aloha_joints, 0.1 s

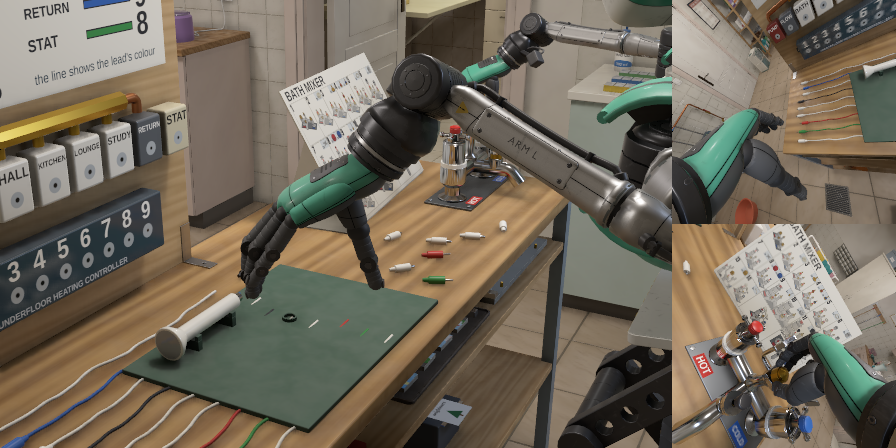R joints 93 77 -86 60 117 -57 -58, 553 -577 161, 16 -10 -98, 86 49 9, 22, tips 15 28 125, 24 64 126, 6 65 126, -10 40 66, -22 39 59. L joints 101 121 -69 130 82 -81 36, 312 493 273, 1 0 -100, -88 -47 -1, 96, tips 15 12 123, 21 -106 124, 4 -106 125, -13 -107 122, -28 -104 102. Torso joints 274. Base. Camera -101 1195 648, 45 -81 -36, -88 -48 0
[1.759, 2.120, -1.208, 2.266, 1.433, -1.413, 0.637, 1.00, 0.015, 0.012, 0.123, 0.021, -0.106, 0.124, 0.004, -0.106, 0.125, -0.013, -0.107, 0.122, -0.028, -0.104, 0.102, 1.621, 1.341, -1.507, 1.050, 2.044, -0.987, -1.009, 0.23, 0.015, 0.028, 0.125, 0.024, 0.064, 0.126, 0.006, 0.065, 0.126, -0.010, 0.040, 0.066, -0.022, 0.039, 0.059, 0.274, 0.000, 0.000, 0.000]

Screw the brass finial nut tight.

[1.760, 2.121, -1.208, 2.266, 1.433, -1.413, 0.636, 1.00, 0.015, 0.012, 0.123, 0.021, -0.106, 0.124, 0.004, -0.106, 0.125, -0.013, -0.107, 0.122, -0.028, -0.104, 0.102, 1.623, 1.348, -1.508, 1.065, 2.034, -0.981, -0.992, 0.06, 0.015, 0.033, 0.124, 0.024, 0.061, 0.125, 0.006, 0.061, 0.125, -0.010, 0.040, 0.065, -0.022, 0.039, 0.059, 0.274, 0.000, 0.000, 0.000]
